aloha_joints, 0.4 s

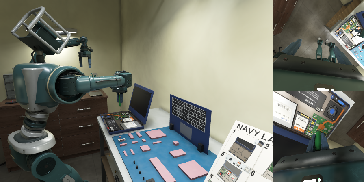R joints 89 18 -91 72 -91 89 -137, 545 -72 141, 1 0 -100, -19 98 0, 17. L joints 142 37 -123 79 -52 99 -146, 472 250 406, 0 0 -100, 0 -100 0, 110. Torso joints 401. Base. Camera -335 -930 490, 77 60 -21, 62 -79 -1
[2.475, 0.639, -2.155, 1.387, -0.902, 1.735, -2.549, 1.00, 1.560, 0.309, -1.580, 1.255, -1.580, 1.549, -2.385, 0.15, 0.401, 0.000, 0.000, 0.000]

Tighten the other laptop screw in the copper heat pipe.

[2.474, 0.638, -2.155, 1.387, -0.902, 1.735, -2.549, 1.00, 1.547, 0.321, -1.583, 1.264, -1.584, 1.538, -2.766, 0.00, 0.401, 0.000, 0.000, 0.000]
